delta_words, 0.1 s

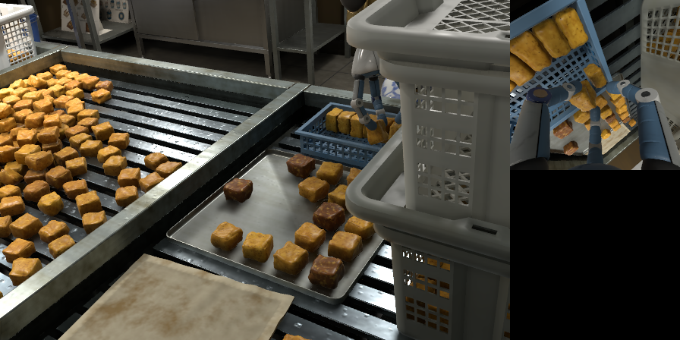R 206 499 984, 13 88 -45, -4 -45 -89, 44, tips 0 -31 146, 24 14 146, -27 16 146. Base. Camera 590, -5 51 86, 100 10 0

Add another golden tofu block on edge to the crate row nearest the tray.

R right 5 down 17 near 5 tipaway 4 cw 3 tipleft 6 close 4t500502499i500501500m502497499 B500500500
